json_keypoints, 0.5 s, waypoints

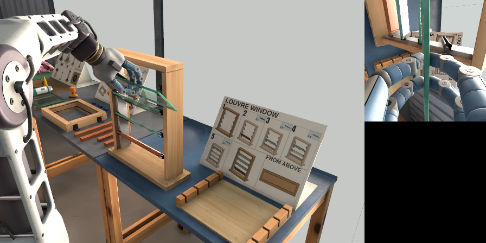R 786 -25 400, 60 -40 -69, 58 -38 72, 0, tips 19 -6 146, 18 9 147, -18 8 146, -18 -7 146. Camera -37 -341 676, 89 18 -41, 20 -98 0
{"arm": {"points": [713.7, 23.8, 482.8, 779.9, -21.0, 392.8, 791.5, -28.5, 407.2], "thumb": [18.8, -6.4, 146.4], "index": [18.4, 8.5, 146.7], "middle": [-18.4, 8.0, 146.2], "ring": [-18.4, -7.1, 145.8]}}

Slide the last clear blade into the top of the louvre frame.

{"arm": {"points": [783.7, 130.4, 520.7, 859.3, 80.4, 441.4, 869.3, 74.0, 457.5], "thumb": [18.7, 23.7, 126.0], "index": [18.4, -33.6, 115.1], "middle": [-18.4, -32.8, 115.6], "ring": [-18.4, 31.2, 116.6]}}
